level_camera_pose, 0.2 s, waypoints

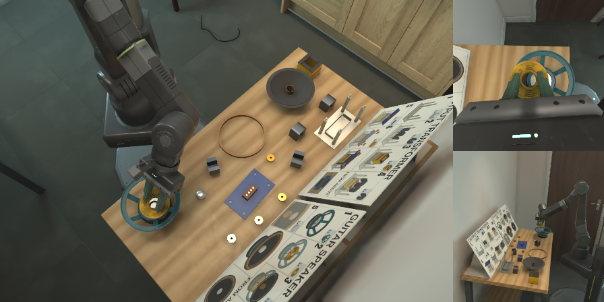R -220 852 257, -35 83 -44, -78 1 63, 33. Camera 996, -3 91 42, 100 4 0
R445713314465583456422501563033

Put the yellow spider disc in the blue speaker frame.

R439717319466583456421500561029
